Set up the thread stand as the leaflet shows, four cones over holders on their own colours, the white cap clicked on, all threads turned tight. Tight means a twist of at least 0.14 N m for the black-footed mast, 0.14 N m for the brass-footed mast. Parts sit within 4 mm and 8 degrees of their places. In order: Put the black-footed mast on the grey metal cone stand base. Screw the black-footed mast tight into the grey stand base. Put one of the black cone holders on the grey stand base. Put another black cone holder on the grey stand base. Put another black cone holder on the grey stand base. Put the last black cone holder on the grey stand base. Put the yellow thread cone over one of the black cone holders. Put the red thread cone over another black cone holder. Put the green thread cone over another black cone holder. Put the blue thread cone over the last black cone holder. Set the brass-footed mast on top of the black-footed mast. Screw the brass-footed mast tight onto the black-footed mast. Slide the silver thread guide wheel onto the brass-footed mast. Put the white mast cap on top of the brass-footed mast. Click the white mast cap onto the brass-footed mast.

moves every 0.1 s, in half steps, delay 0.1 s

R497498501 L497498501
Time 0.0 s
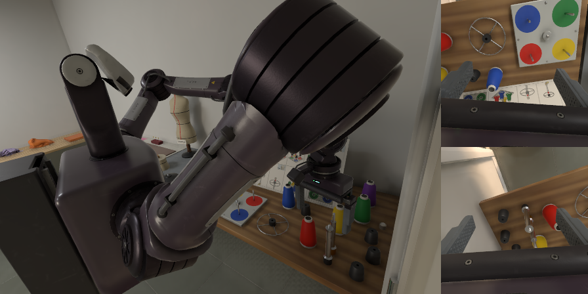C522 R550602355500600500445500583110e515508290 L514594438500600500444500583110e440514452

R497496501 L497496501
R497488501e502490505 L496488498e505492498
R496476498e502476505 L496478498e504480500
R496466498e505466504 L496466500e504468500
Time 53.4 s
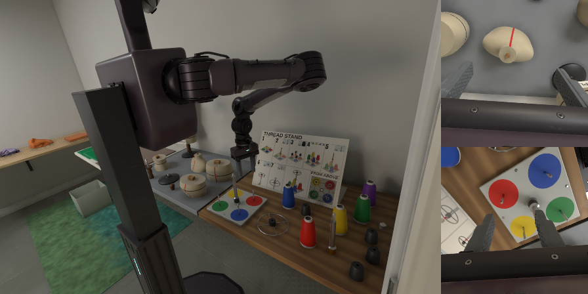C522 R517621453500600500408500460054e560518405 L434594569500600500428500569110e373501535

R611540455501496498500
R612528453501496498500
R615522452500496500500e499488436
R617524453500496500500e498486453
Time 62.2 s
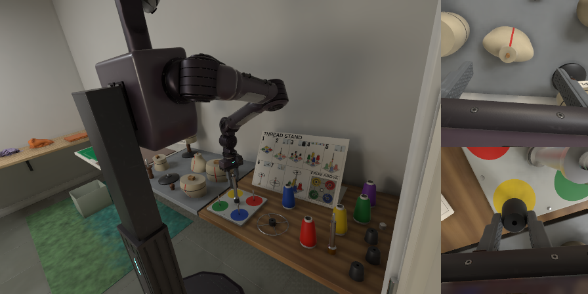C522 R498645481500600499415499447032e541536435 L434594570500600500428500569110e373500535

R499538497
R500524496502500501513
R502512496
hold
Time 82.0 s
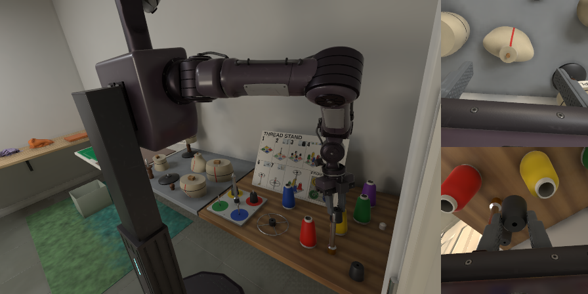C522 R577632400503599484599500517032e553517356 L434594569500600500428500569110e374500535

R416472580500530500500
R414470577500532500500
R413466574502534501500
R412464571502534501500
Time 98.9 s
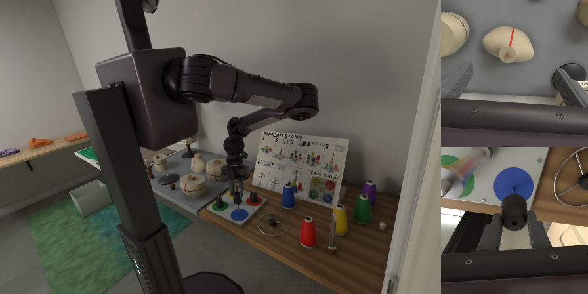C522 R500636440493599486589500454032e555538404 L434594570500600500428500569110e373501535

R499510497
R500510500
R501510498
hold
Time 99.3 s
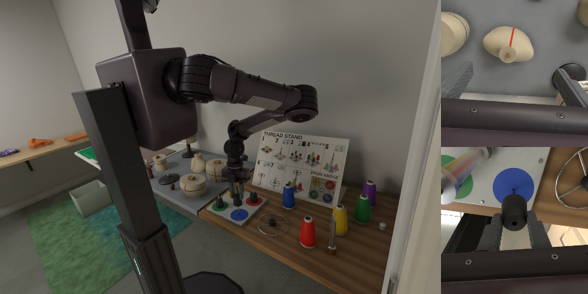C522 R500639440493599486589500454032e554540404 L434594570500600500428500569110e373501535

hold
hold
hold
R502522496
R502544496e490516511
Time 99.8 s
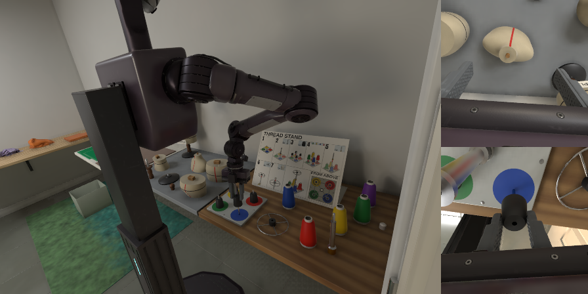C522 R500640440493599486589500454032e554540404 L434594570500600500428500569110e373501535

R502554496
R502550496
R500540496
R500528496500500500514
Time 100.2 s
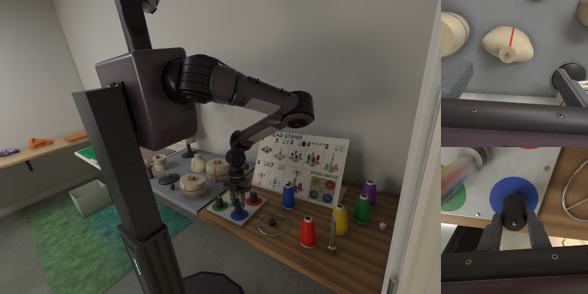C522 R500651440493599486589500454032e552544405 L434594570500600500428500569110e373501535

R502514496
hold
hold
hold
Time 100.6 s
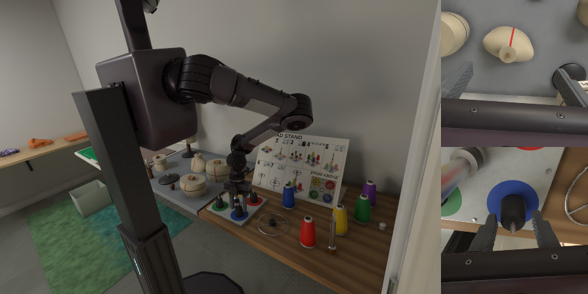C522 R500653439492599486589500454046e551546406 L434594570500600500428500569110e373501535

hold
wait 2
R499480497
R501458498501500498520
R509436495
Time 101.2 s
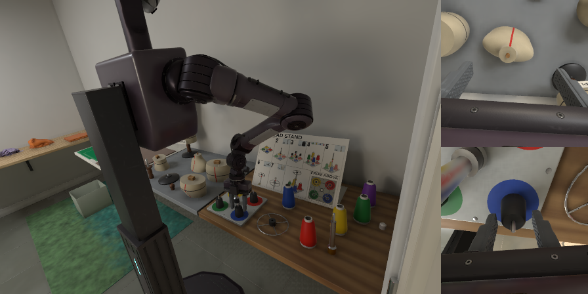C522 R500652439492599486589500454046e552545405 L434594570500600500428500569110e373501535

R518422489503502499500
R542428480
R566444471503502499500
R590466463503502497500
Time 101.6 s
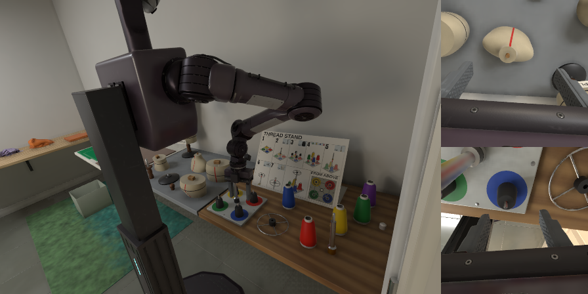C522 R505637438493599488588500453066e557537399 L434594570500600500428500569110e373501535

R606484457503502497500e513450407
R611494455505504498500
R611496455505504498500
R611496455506504496500
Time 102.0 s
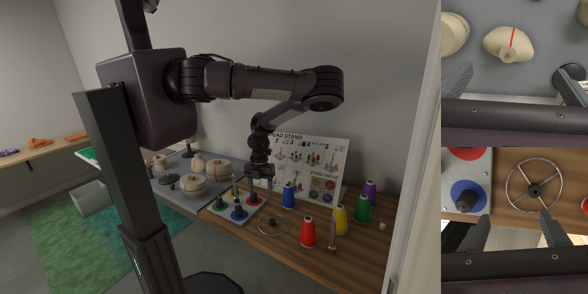C522 R527632429495599491587500451066e559526378 L434594569500600500428500569110e373501535

R611496455
R611498455504502495500
R611498455506504496500
R611498457506504496500
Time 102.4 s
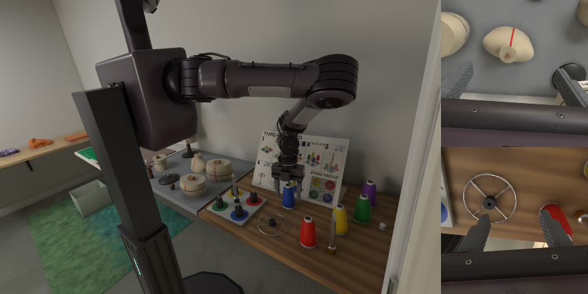C522 R551631420497600495586500449066e555521362 L434594569500600500428500569110e373501535

R611496457504502495500
R611496457503502497500
R603498458503502497500e503492503
R582498465
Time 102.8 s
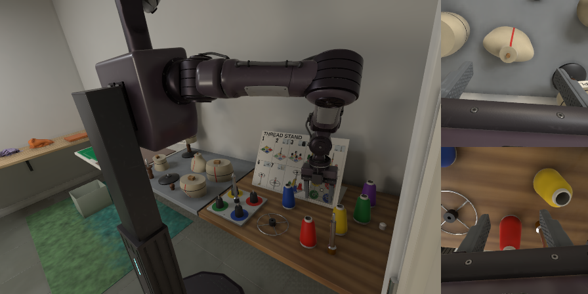C522 R576631410499600499585500447066e553518355 L434594569500600500428500569110e374501535

R559498477501502498500
R528498487501502498500
R507498494
hold
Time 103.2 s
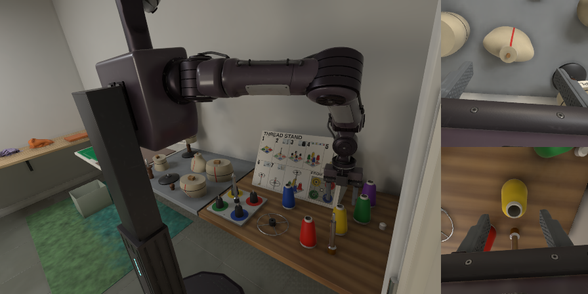C522 R590631405500600500584500446066e553518356 L434594569500600500428500569110e374501535

hold
hold
hold
R497500501
hold
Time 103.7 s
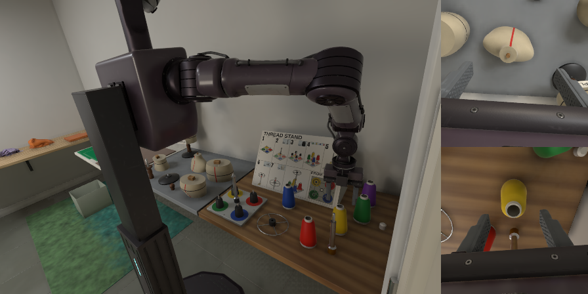C522 R590631405500600500584500446066e553518356 L434594569500600500428500569110e374501535

R497498501
hold
hold
hold
R498518499
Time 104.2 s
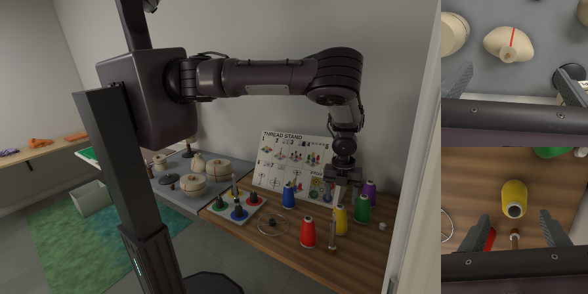C522 R590631405500600500584500446066e553518356 L434594569500600500428500569110e374501535

R498538499
R498554499
R498558499
R498552499
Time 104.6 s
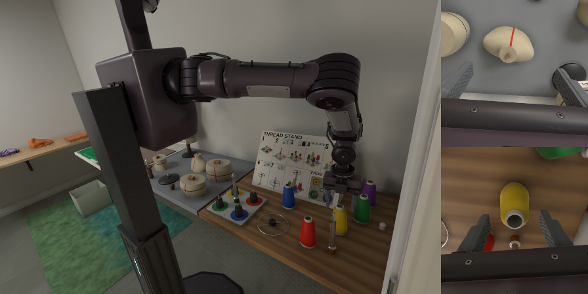C522 R590640405500600500584500446066e555520360 L434594569500600500428500569110e374501535

R498540499
R496522498
R497506497
hold
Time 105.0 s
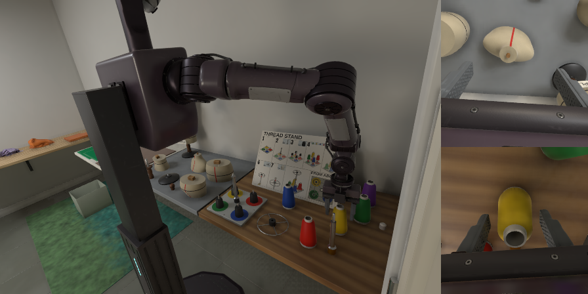C522 R590648405500600500584500446066e556525364 L434594569500600500428500569110e373501535

R498498499500500500475
hold
hold
hold
hold
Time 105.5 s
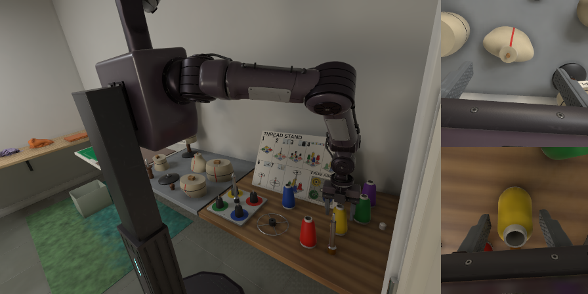C522 R590648405500600500584500446058e556525364 L434594569500600500428500569110e374501535

hold
hold
R498498499500500500494
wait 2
R498484499
R498466499
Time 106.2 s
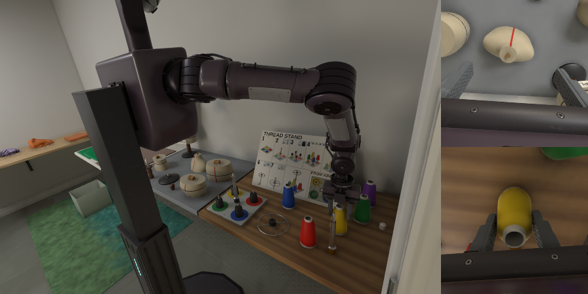C522 R590648405500600500584500446046e556525364 L434594569500600500428500569110e373501535

R497438501
R492412503
R480394515
R464394525
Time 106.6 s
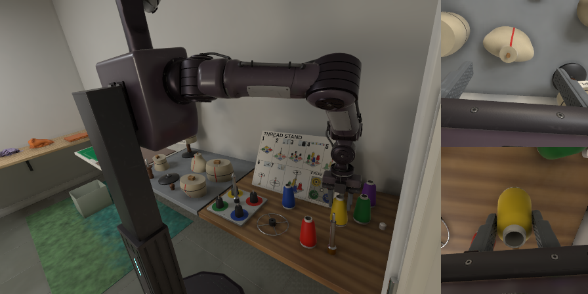C522 R589635406500600500584500446046e554519358 L434594569500600500428500569110e373501535

R445410543500502500500
R429434558
R415460569e515492525
R407478576
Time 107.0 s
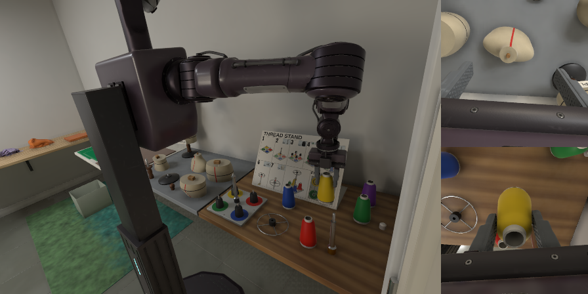C522 R578616415501600500584500445046e552515353 L434594569500600500428500569110e374500535

R404488579499502502500
R402492578
R402492578
R404492574500502500500e525506589
